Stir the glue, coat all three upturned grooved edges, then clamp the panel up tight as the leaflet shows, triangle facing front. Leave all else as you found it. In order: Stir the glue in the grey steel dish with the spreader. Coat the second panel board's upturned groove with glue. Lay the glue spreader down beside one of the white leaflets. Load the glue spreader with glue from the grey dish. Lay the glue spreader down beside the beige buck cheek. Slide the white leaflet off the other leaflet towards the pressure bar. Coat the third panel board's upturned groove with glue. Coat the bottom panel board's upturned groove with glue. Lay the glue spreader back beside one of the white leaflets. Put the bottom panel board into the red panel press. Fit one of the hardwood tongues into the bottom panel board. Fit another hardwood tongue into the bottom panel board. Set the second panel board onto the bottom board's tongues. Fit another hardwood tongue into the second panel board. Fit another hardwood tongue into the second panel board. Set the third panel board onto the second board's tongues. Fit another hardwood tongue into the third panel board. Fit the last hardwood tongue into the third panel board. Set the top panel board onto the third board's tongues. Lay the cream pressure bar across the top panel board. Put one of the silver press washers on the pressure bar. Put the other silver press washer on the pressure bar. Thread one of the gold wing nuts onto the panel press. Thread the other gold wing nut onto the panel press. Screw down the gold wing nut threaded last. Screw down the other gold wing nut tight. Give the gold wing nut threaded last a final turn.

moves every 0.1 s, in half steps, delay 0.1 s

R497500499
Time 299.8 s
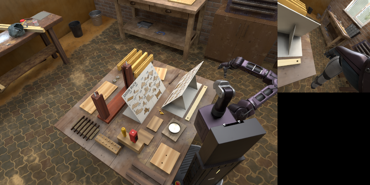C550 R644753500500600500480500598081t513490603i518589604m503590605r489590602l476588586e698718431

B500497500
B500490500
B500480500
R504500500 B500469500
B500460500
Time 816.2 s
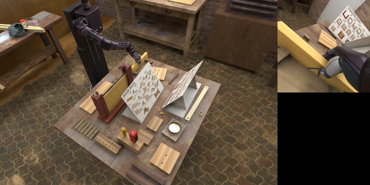C550 R475795593500600500583500444019t513524604i520556605m506556605r492534548l483533546e413716565

Rl501498502
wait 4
R498476501
R498452501
R499436498
R493432492
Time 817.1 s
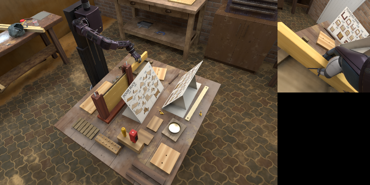C550 R475788593500600500583500444019t513524604i520556605m506556605r492534548l483531547e413711563

R480428467
R470424441e463442440
R460426421499500503500e449436432
R455426415e438438432
R452426414e430436433
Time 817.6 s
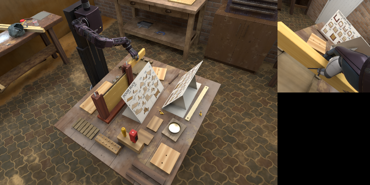C550 R467770578499600500583500444019t513524604i520555605m506556605r492534548l483531547e403698548

R451424416
R450426419499500503500
R450424419
R448426419e412450462
R446424420501500502500e407450468
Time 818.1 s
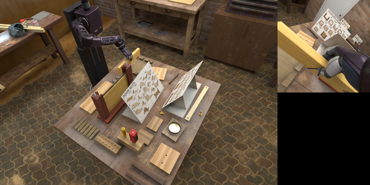C550 R455752557499600500583501445019t513524604i520555605m506556605r492534548l483531547e382684535

R445426421501500504500e406456475
R445426421e406466482
R445426423
R445426421501500502500
R443426422
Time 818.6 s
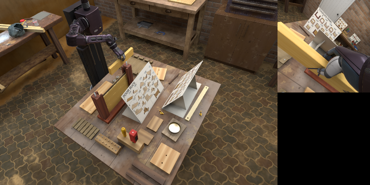C550 R441734536497600501583503445019t513524604i520555605m506556605r492534548l483531547e358676530

R443428422501502502500
R444430419
R446430418e444492505
R447432416501500502500
R450434412501502502500
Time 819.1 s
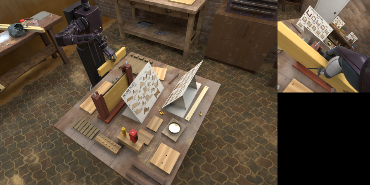C550 R429719517496600502583504444019t513524604i520555605m506556605r492534548l483531547e344676531

R454442406
R465448402
R488468395497502499500
R514490395497502497500
R544520407496500495500e578500495
